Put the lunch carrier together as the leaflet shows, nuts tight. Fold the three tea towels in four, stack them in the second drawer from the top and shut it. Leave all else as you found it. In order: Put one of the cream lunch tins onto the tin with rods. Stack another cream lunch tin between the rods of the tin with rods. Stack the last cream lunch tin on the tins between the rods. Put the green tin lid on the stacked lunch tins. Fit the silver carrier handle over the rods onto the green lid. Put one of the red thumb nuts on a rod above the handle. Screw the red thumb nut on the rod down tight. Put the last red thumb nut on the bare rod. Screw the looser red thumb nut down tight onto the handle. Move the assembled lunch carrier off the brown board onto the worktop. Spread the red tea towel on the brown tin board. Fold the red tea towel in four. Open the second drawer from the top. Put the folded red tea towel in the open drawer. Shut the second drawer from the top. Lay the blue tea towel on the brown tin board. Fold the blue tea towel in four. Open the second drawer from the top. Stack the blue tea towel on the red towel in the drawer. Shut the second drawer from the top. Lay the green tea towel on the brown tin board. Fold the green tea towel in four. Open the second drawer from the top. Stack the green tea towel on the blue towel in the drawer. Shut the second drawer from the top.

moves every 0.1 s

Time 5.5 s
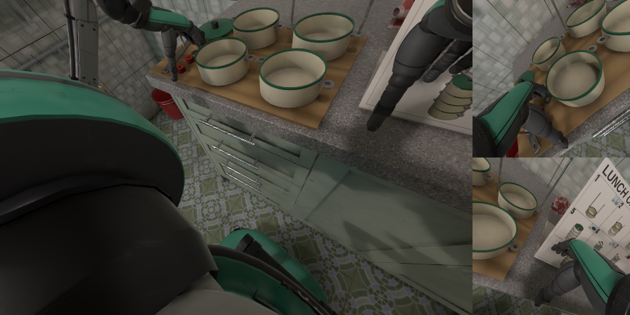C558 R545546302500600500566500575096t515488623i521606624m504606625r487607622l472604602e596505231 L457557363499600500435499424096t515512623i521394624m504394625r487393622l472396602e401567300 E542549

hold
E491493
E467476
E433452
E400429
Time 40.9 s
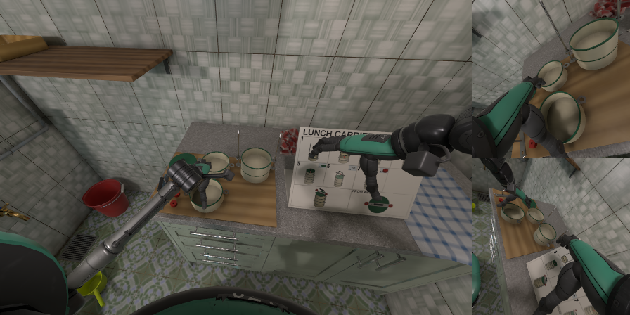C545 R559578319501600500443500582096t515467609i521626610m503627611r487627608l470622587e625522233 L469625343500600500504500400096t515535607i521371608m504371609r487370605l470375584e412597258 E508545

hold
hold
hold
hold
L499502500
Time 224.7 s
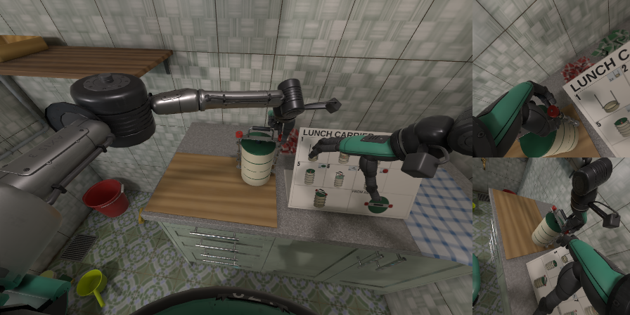C545 R559579319501600500443500582096t515467609i521626610m503627611r487627608l470622587e625522232 L535588371505600504495504400029t515475624i524431625m506431625r490460566l478461559e449533316 E508545

L500500500499466500500e533499495
L501500500500466501500
L501499501500467501500e539508490
L501501500500473500500
L500502499499480500500t500499500i500502500m500502500
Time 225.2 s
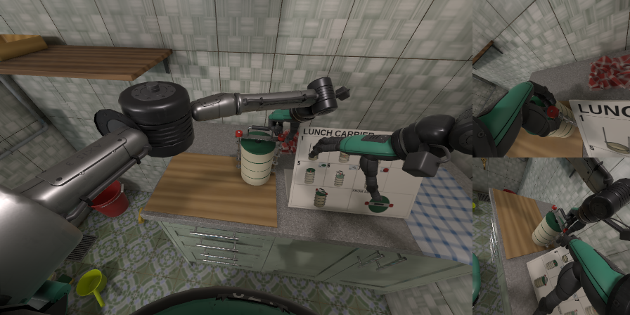C545 R559578319501600500443500582096t515467609i521626610m503627611r487627608l470622587e624522232 L535587371502600506549504413029t515475624i524431625m506431625r490460566l478461559e467535312 E508545

L499499499499489500500t500493500i500507500m500508500
Lt500490500i500511500m500511500
Lt500492500i500507500m501500500
Lt500499499i500498499m500500498
Lt501492497i499499499m500503497r500500497l501500498
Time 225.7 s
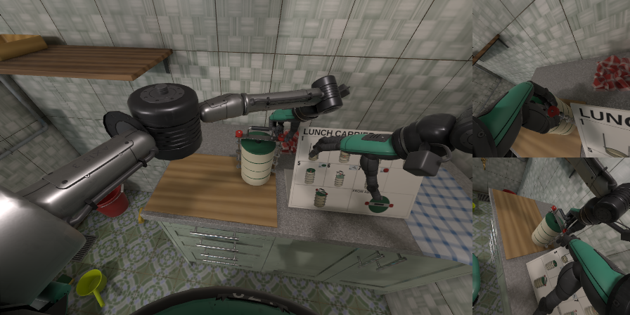C545 R559578319501600501443500582096t515467609i521626610m503627611r487627608l470622587e625522232 L535587371502600505555504416020t515470624i524437625m507434625r490460566l478461559e471535310 E508545

Lt501487495i499503498m499508497
Lt501488496r500500497l501500497
Lt501487496i499507498m499510497r500500497
Lr500500497l501500498
L500500500500501500500r500500497l500500498
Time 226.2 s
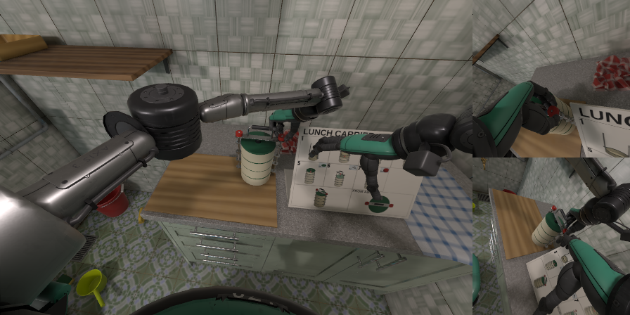C545 R559578319501600500443500582096t515467609i521626610m503627611r487627608l470622587e625522232 L535587371502600505554503416017t516469623i523438624m506435625r490460561l479461555e471535310 E508545

L500500500500506500500t500487496r500500497l500500498
L500500500501513500500
L499500500500520500500r500499497l500499498
L499500499500526499500
L499500499500529499500
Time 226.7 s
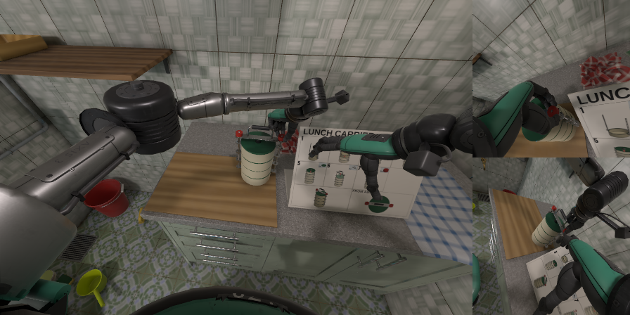C545 R559578319500600501443500582096t515467609i521626610m503627611r487627608l470622587e625522232 L535587371503600505529504404016t517469623i523438624m506436625r490459558l479460553e461535314 E508545

L499500499500530500500t498487496r499499499l500499498
L500500499500530500500e470499504
L500500499500530500500
L499500500500530499500r500498499
L499500500500530499500
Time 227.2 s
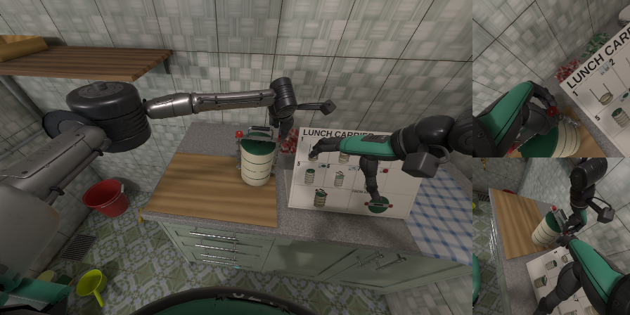C545 R559579319501600500443500582096t515467609i521626610m503627611r487627608l470622587e625522232 L535588371505600503468504405016t516469623i523439624m506436625r490458556l478459551e446536316 E508545

L499500499500530500500e481502500
L500499500500529500500
L500499500500529499500
L500499500500530499500
L500499500501530500500
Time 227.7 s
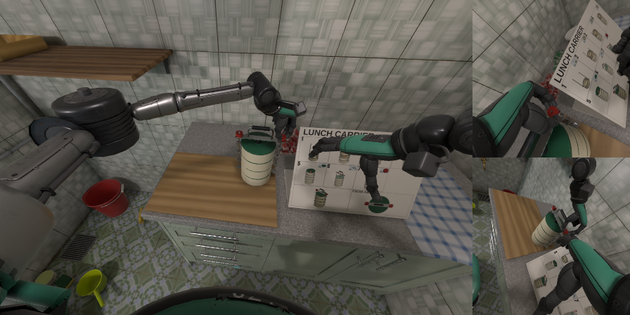C545 R559578319501600501443500582096t515467609i521626610m503627611r487627608l470622587e625522232 L535588371505600499423504436016t516469623i523439624m506436625r490457556l478459551e439538316 E508545

L500499500501529500500
L500499501501524499500
L500499501500517499500t497486496i500504499l500499500
L500499500500509500500
hold
